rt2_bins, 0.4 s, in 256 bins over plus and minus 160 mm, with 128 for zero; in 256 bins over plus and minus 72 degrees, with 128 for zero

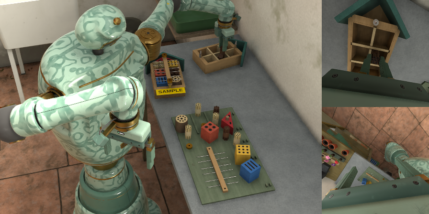R 440 -261 456, -1 0 -100, -96 -26 1, 110. L 81 770 94, 0 0 -100, 89 -46 1, 24. Base. Camera 968 -748 1262, -48 57 -67, 77 64 -2

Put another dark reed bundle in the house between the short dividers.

0 128 128 128 128 128 128 0 128 128 120 128 128 128 209 128 128 128
